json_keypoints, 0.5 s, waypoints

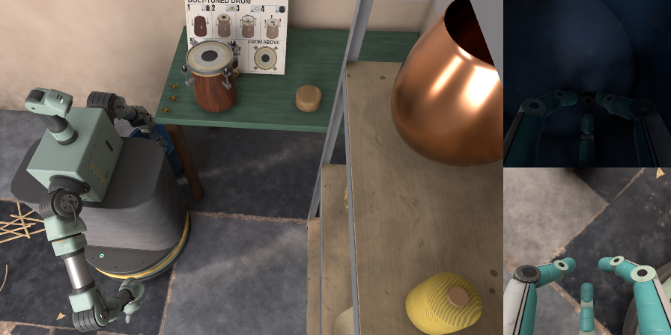R 88 -424 191, -34 -25 -91, -28 95 -15, 36, tips 0 -26 146, 22 13 147, -22 13 147. L 49 439 29, 0 -1 -100, 74 67 0, 29, tips 0 22 147, 20 -11 147, -20 -11 147. Base. Camera 744 -640 1839, -9 52 -85, 99 9 -4
{"right": {"points": [128.8, -394.4, 299.9, 96.1, -450.2, 195.1, 80.5, -397.6, 186.6], "thumb": [0.0, -25.7, 146.4], "index": [22.3, 12.9, 146.7], "middle": [-22.5, 12.9, 146.7]}, "left": {"points": [48.9, 439.4, 149.0, 67.2, 455.2, 28.9, 30.9, 422.3, 29.1], "thumb": [0.0, 21.8, 147.0], "index": [19.8, -11.4, 146.5], "middle": [-19.9, -11.1, 146.5]}, "base": [0.0, 0.0, 0.000]}

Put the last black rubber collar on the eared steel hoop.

{"right": {"points": [128.7, -394.5, 299.4, 96.2, -450.5, 194.6, 80.5, -397.6, 186.1], "thumb": [0.0, -25.7, 147.0], "index": [23.0, 13.0, 146.6], "middle": [-22.0, 13.0, 146.6]}, "left": {"points": [50.5, 439.7, 136.4, 58.0, 446.2, 16.4, 43.2, 432.7, 16.4], "thumb": [0.0, 9.1, 143.1], "index": [6.1, -3.8, 142.0], "middle": [-6.8, -3.7, 142.0]}}
